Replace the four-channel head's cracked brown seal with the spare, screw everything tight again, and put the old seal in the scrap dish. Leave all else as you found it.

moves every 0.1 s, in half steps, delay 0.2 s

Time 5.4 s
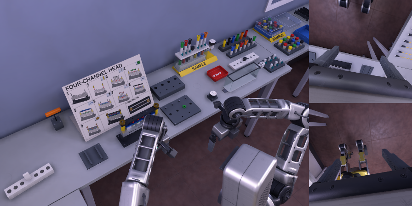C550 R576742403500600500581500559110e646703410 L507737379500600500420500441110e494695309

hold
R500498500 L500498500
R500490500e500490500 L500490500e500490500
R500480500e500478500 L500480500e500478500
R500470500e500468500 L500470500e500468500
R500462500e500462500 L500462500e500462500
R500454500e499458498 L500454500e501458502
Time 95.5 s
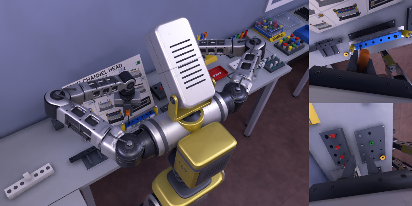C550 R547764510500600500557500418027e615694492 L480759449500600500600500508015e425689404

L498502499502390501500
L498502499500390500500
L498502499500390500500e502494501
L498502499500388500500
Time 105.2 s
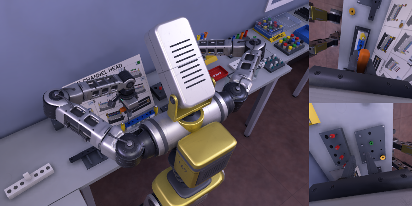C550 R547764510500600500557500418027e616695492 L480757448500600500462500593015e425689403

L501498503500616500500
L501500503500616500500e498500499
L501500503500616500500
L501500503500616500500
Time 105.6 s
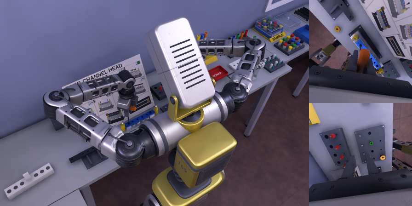C550 R547764510500600500557500418027e616695492 L480757448500600500538500593015e425689403

L501500503500618500500
L502500501501618498500e500500500
L502500501501608498500
L500506500500566500500
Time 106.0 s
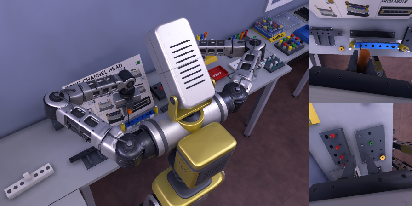C550 R547764510500600500557500418027e616695492 L480757449500600500596500529015e425691404

L500512500500524500500
L500510500
hold
hold
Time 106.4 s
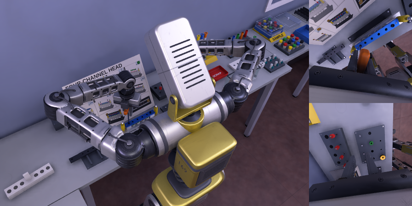C550 R547764510500600500557500418027e616695492 L480759449500600500597500477015e425691404

L498502499500450500500
L497502501500400500500
L498502499499384502500e500492500
L498502499499382502500
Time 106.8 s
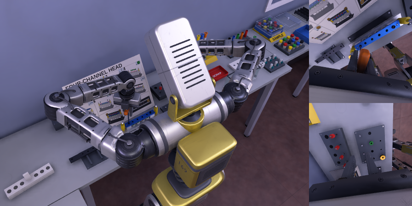C550 R547764510500600500557500418027e616695492 L480759449501600500600499492015e425692404

L498502499500382500500
L499502497500382500500
L499502497500382500500e502496501
L499502497500384500500
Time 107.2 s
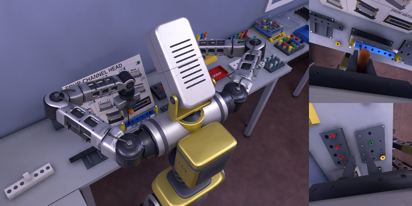C550 R547764510500600500557500418027e616695492 L480759448500600500561500579015e425691403

L501502498500384500500
L501502498500384500500e503494502
L501502498500384500500
L501502498500384500500
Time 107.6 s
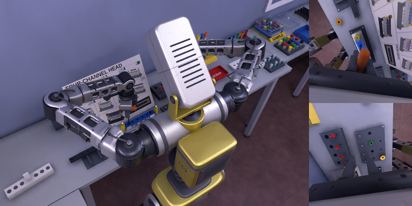C550 R547764510500600500557500418027e616695492 L480759448500600500488500599015e424691403

L503502499500384500500e504500505
L503502499500382500500
L503502499500382500500e502492501
L502502501500384500500
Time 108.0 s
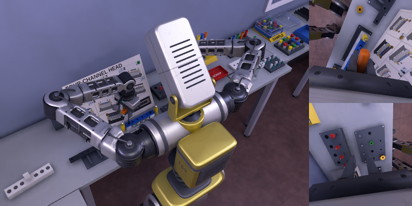C550 R547764510500600500557500418027e616695492 L480759448500600500410500544015e425690404

L503502502500384500500
L502502501500384500500
L501502503501384498500e502494501
L501502503501384498500
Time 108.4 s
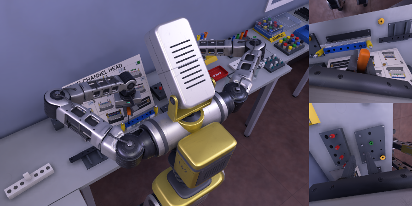C550 R547764510500600500557500418027e616695492 L480759448500600500405499469015e425689404

L501502503500384500500
L501502503500384500500
L499502504500384500500e503492502
L499500504500392500500
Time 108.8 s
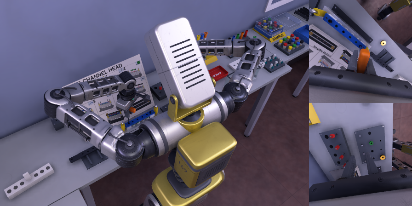C550 R547764510500600500557500418027e616695492 L481759448500600500464500407015e426688404

L499494502502432501500
L499488502502484501500
L500490500500544500500
L501496498500592500500
